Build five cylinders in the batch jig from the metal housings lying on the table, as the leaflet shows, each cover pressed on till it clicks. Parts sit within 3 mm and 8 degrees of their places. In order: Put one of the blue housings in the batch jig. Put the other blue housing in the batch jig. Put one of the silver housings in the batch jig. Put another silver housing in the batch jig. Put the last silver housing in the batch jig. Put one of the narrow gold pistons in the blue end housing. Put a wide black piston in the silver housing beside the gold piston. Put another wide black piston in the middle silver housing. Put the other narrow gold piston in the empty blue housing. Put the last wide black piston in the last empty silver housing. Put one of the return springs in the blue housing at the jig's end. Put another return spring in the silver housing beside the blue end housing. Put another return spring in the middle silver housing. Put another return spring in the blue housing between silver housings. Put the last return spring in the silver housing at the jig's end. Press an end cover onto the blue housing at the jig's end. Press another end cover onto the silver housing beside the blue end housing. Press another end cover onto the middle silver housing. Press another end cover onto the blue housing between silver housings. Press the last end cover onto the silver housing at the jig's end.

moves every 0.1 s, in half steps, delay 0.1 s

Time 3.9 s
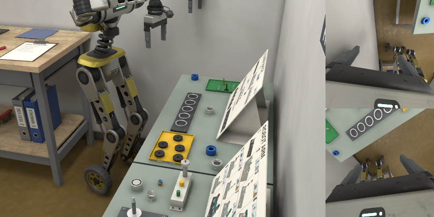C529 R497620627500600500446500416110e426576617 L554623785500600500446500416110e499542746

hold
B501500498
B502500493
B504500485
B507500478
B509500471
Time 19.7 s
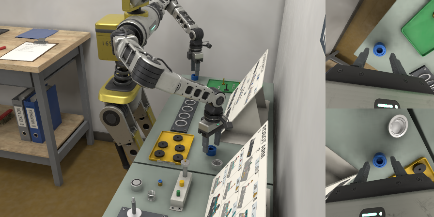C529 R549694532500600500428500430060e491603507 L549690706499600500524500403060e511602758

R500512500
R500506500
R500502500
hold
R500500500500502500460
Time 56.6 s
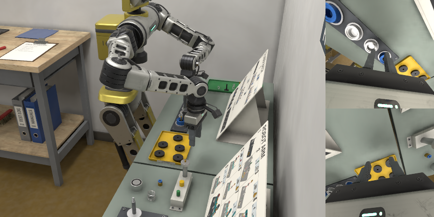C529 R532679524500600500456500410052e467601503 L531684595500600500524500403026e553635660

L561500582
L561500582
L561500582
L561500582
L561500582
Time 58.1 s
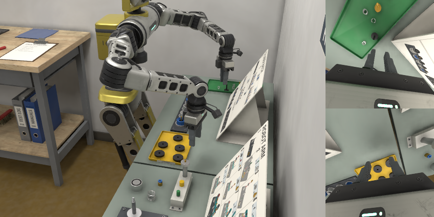C529 R532679524500600500456500410052e467601503 L582684662500600499524499403026e551622726

L523512531
L509508514
hold
hold
L499512499
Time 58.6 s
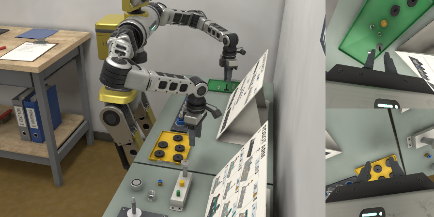C529 R532679524500600500456500410052e467601503 L587685667500600499524499403026e549621729

L499522499503500500500
L500524500
L501520499
L500516500
L500512500
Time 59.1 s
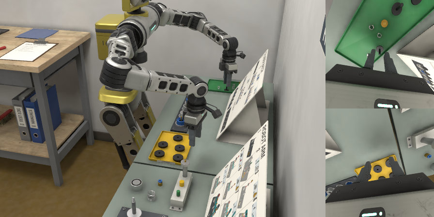C529 R532679524500600500456500410052e467601503 L586690667500600501524501403026e549623728

L500506500
L500502500
L500500500500500500474
hold
hold
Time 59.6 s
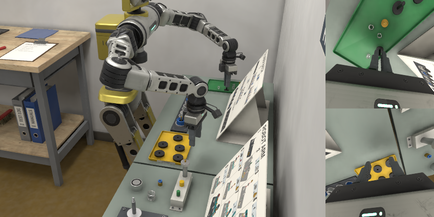C529 R532679524500600500456500410052e467601503 L586692667500600501524501403005e549624728

hold
L500496500
L500478500
L497454497
L485436481
L468434463
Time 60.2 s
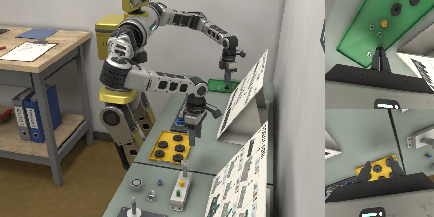C529 R532679524500600500456500410052e467601503 L586687667500600500524500403005e549622728

L450456442
L435484426e523504462
L430498419e527510452
L432500417e527516443
L430502419e525520436
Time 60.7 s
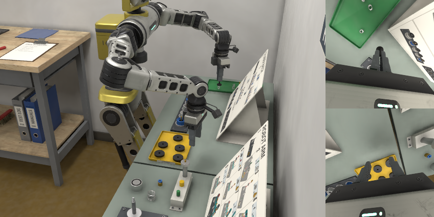C529 R532679524500600500456500410052e467601503 L572677651500600501524501403005e554621720

L430502419e523520429
L430500419e520520421
L429500417e517520416
L429500420e511518410
L430500419e505518408
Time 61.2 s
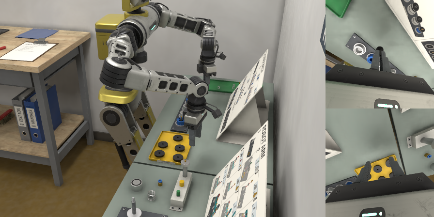C529 R532679524500600500456500410052e467601503 L553677629500600501524501403005e560627700

L430500419e499516402
L430502419
L432500420
L436504424
L456522450
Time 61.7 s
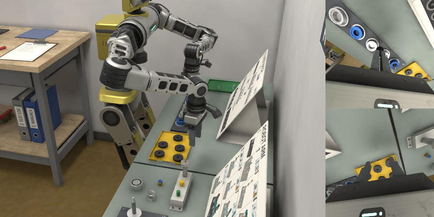C529 R532679524500600500456500410052e467601503 L533677606500600501524501403005e559631673

L480536477
L495526493
hold
hold
hold
L500502500
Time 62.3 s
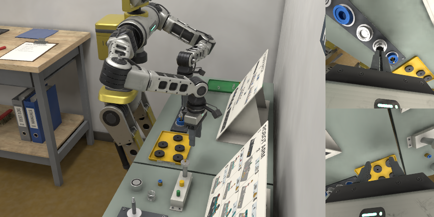C529 R532679524500600500456500410052e467601503 L527683599500600501524501403005e555635665

L500508500
L501512499
L503512500
L500510500
L500510500
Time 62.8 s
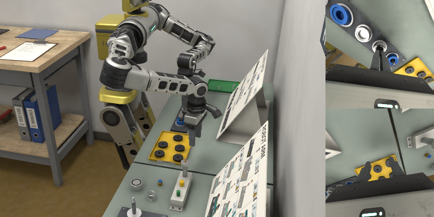C529 R532679524500600500456500410052e467601503 L527685599500600501524501403005e555635665

L500510500
L500512500
L500512500
L500510500
L500510500
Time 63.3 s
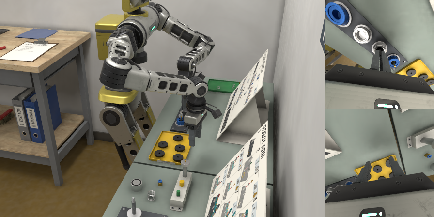C529 R532679524500600500456500410052e467601503 L527688599500600501524501403005e554637666

L500512500
L500510500
hold
hold
L500500500500500500513
hold
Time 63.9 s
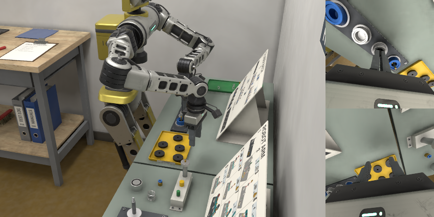C529 R532679524500600500456500410052e467601503 L527690599500600501524501403005e554638666

hold
hold
hold
L502484504
L505464510500500500508e513478506
L522466536500498500500
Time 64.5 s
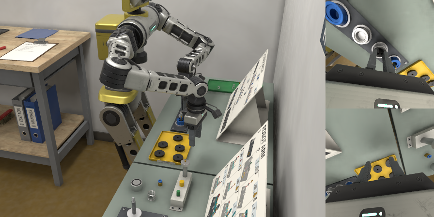C529 R532679524500600500456500410052e467601503 L528689600500600501524501403018e554637666

L545480567500496500500
L556494588500496500500
L556498590500496500500
L554500589500496500500
L556500590500496500500
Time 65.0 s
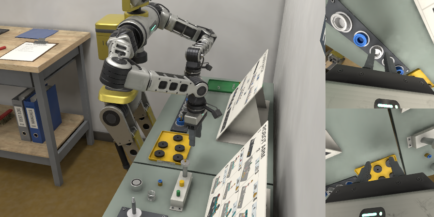C529 R532679524500600500456500410052e467601503 L539684617500600500527500404026e559633686

L557500592500496500500e490474604
L556500590500496500500e484470596
L556502590501496501500
L556500590503494500500
L559500590501494499500
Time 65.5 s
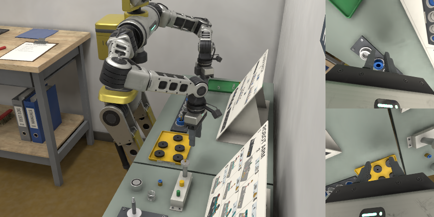C529 R532679524500600500456500410052e467601503 L555684642500600500531500405026e556627714

L560500589500494500500
L567500581500494500500
L575500572500494500500
L587500559
L596500546500496500500e506484500
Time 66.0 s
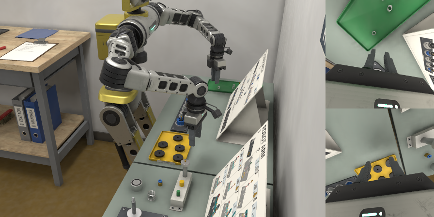C529 R532679524500600500456500410052e467601503 L573684665500600500536500407026e547621732

L602500527
L605500511501496499500
L605500500501496499500
L604500494501496499500
L583506494
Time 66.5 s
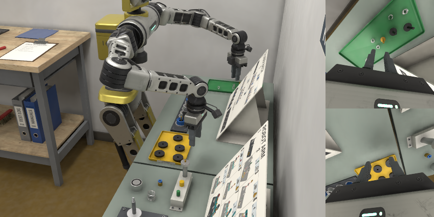C529 R532679524500600500456500410052e467601503 L600684671500600500539500408026e553619725

L555512496500498497500
L528510496
L510504498
L501500499500500500500
hold
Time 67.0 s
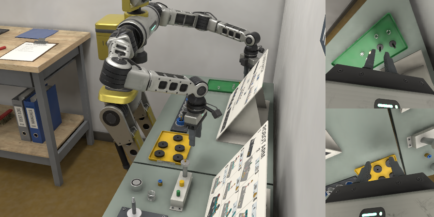C529 R532679524500600500456500410052e467601503 L614685670500600500541500409026e557621715

hold
L500514497
L500530497
L500532500
L500524500
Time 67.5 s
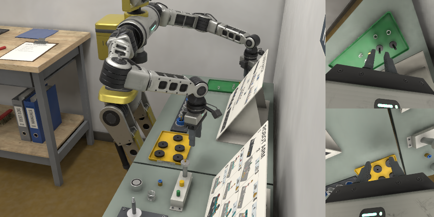C529 R532679524500600500456500410052e467601503 L614689670500600500541500409026e557622714

L500512500
hold
hold
L500500500500500500474
hold
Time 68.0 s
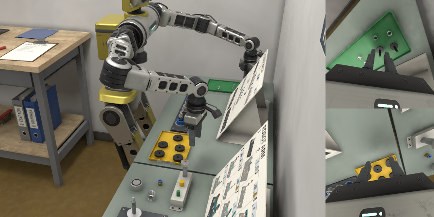C529 R532679524500600500456500410052e467601503 L614692670500600500541500409026e557623713

hold
hold
L500492500
L500470500e502480507
L491448498
L468434493
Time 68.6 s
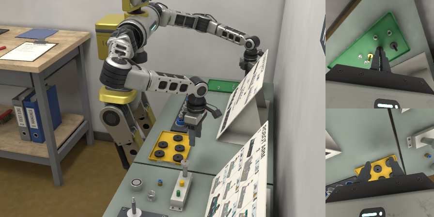C529 R532679524500600500456500410052e467601503 L614689670500600500541500409005e557622714

L441438490500502500500
L414464488500504500500
L397490483500506503500
L393500479500506503500e477496538
L394502472500504503500
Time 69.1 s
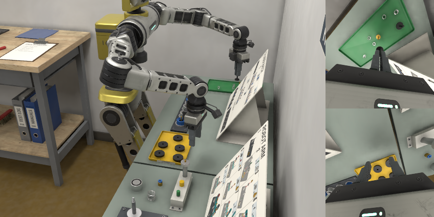C529 R532679524500600500456500410052e467601503 L596677667501600500538499408005e553618725

L397502462499504501500
L400502453499506501500
L408500444500506503500
L413502435501506501500
L421502426500506500500
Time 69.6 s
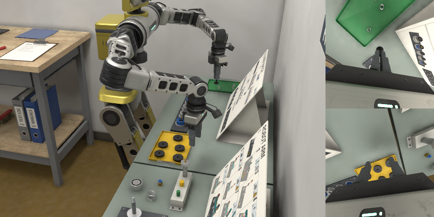C529 R532679524500600500456500410052e467601503 L569677656500600500534500406005e551619727

L426500420499506501500
L429500417499506501500e532518416
L430500416500506500500
L433500416500504500500
L433500416499504501500
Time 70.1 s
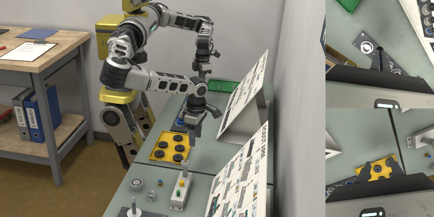C529 R532679524500600500456500410052e467601503 L548677635501600500528500404005e559625706

L432502417499506501500
L441510428500506500500
L465526455
L486534482
L496522496
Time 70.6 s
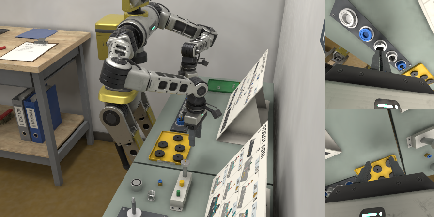C529 R532679524500600500456500410052e467601503 L532680616500600501524500403005e560631682

hold
L500500500
hold
L501502501
L500506500
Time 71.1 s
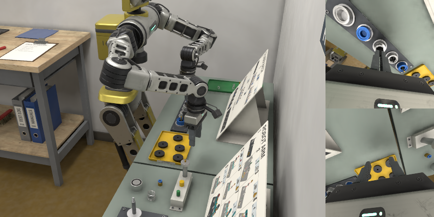C529 R532679524500600500456500410052e467601503 L532683615500600500524500403005e559633682

L500510500
L500510500e501498501
L500510500
L500510500
L500512500
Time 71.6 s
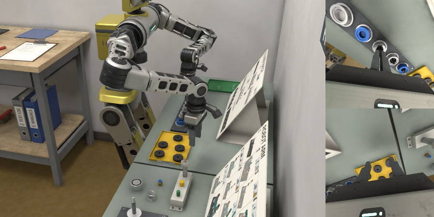C529 R532679524500600500456500410052e467601503 L532685615500600500524500403005e559633682

L500512500
L500510500
L500510500
L500510500
L501510501
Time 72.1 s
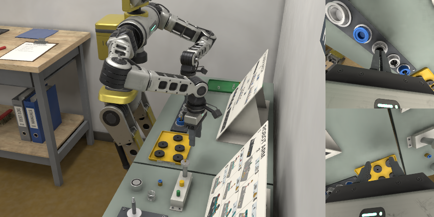C529 R532679524500600500456500410052e467601503 L532688615500600500524500403005e559634682

L501510501
L500506500
hold
hold
L500502500500500500514
hold
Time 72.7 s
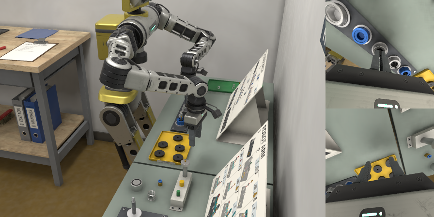C529 R532679524500600500456500410052e467601503 L532690615500600500524500403005e558635683

hold
hold
L500494500
L501478501
L510464509500500500507
L537470531500498500500
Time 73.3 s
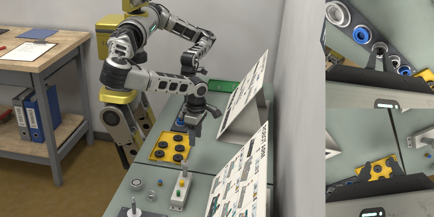C529 R532679524500600500456500410052e467601503 L532688615500600500524500403019e558635683

L564484552500494500500
L577494561500494500500
L578498562500496500500e499472579
L578500562500494500500
L577500564500494500500
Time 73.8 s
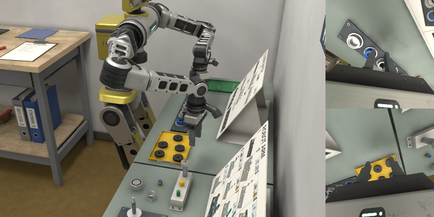C529 R532679524500600500456500410052e467601503 L548684628500600500528500404026e560628700

L577500564500494500500
L580500564501494499500
L580500564500494500500
L579500565500496500500
L577500564500496500500
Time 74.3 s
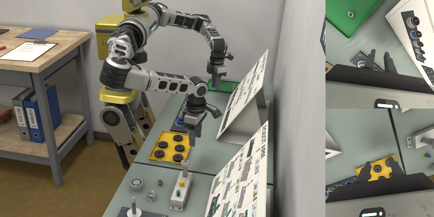C529 R532679524500600500456500410052e467601503 L570684646500600500533500406026e556623717

L577500564501494499500e490482526
L578500562501494499500e493484520
L578500562500494500500e495488514
L577502564500494500500e498490509
L573502560501494499500
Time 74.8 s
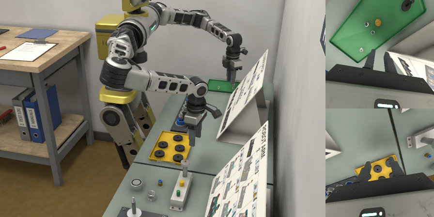C529 R532679524500600500456500410052e467601503 L592684663500600500538500408026e553619724

L553506542
L532510524
L515508511
hold
hold
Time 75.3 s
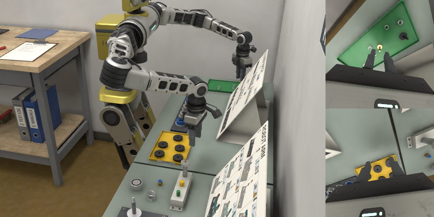C529 R532679524500600500456500410052e467601503 L604685673500600500540500409026e554619723

L500502500500498500500
L500512500
L499522499
L499524499
L499520499
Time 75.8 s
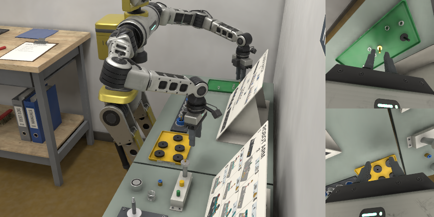C529 R532679524500600500456500410052e467601503 L604688673500600500541500409026e554620723

L500516500
L500512500
hold
hold
L500500500500500500474
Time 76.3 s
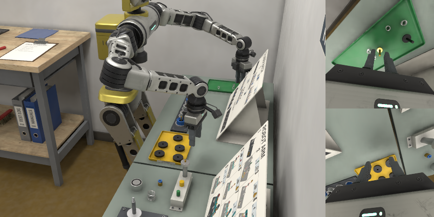C529 R532679524500600500456500410052e467601503 L604692673500600500541500409026e553622722

hold
hold
hold
L500496500
L500478500
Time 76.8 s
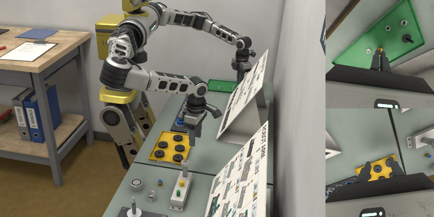C529 R532679524500600500456500410052e467601503 L604692673500600500541500409005e553622722

L497454497
L478436486
L456432471
L433456458500504500500
L416484449500508500500e497496506
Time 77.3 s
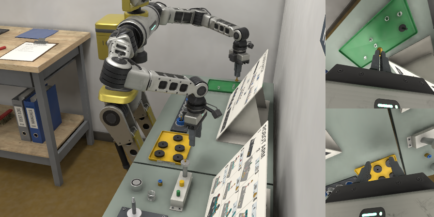C529 R532679524500600500456500410052e467601503 L598678668501600500541500409005e553617725

L409500443499508501500e501500499
L408500441499508501500
L406502440499508501500
L408502441501506501500
L408500441501506501500
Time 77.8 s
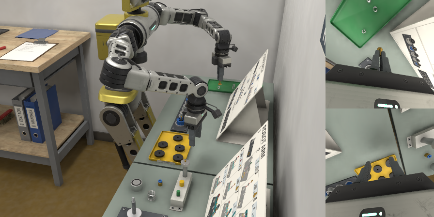C529 R532679524500600500456500410052e467601503 L572677653501600500534499406005e553618724

L409500443499508501500
L408500444499508501500
L408500441500506500500e522518436
L409502443500506500500e522516428
L416506447499508501500
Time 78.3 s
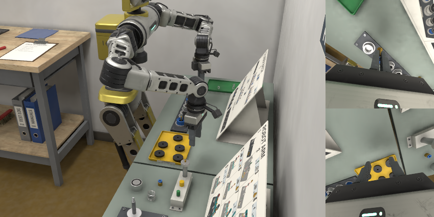C529 R532679524500600500456500410052e467601503 L547677637501600500528500404005e558623711

L443522465
L474536484
L491526495500500500500
L499508499
hold
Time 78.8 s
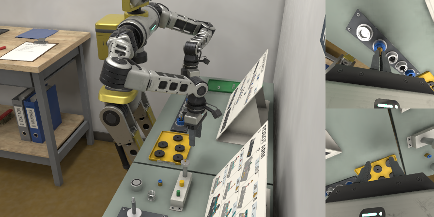C529 R532679524500600500456500410052e467601503 L536683631500600500525500403005e559629700

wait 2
L501504501
L501510501
L501512501
L500510500
L500510500
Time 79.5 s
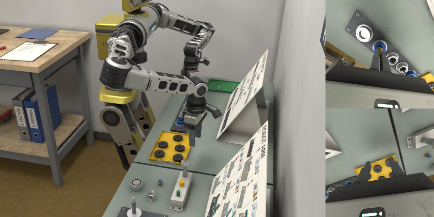C529 R532679524500600500456500410052e467601503 L537684631500600500525500403005e559630700

L500512500
L500512500
L500510500
L500510500
L500510500
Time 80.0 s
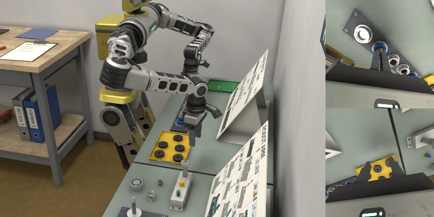C529 R532679524500600500456500410052e467601503 L537687631500600500525500403005e558631700

L500510500
L500510500
L500508500
hold
hold
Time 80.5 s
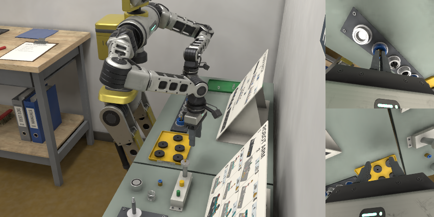C529 R532679524500600500456500410052e467601503 L537690631500600500525500403005e558633700

L500502500500500500513
hold
hold
hold
L501490501
